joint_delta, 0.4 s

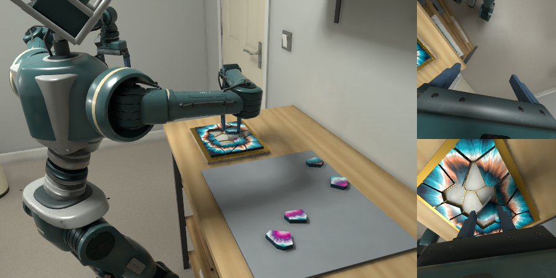R joints 82 32 -85 81 -97 89 16, 532 -167 67, -1 0 -100, 53 -85 0, 45. L joints 113 63 -87 121 -69 105 -106, 354 254 258, 0 0 -100, -23 97 0, 110. Torso joints 405. Base. Camera -420 -891 619, 67 59 -45, 65 -76 -4

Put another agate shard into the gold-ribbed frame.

R499377494332494480355497 L500500500500500500500500 B500500500
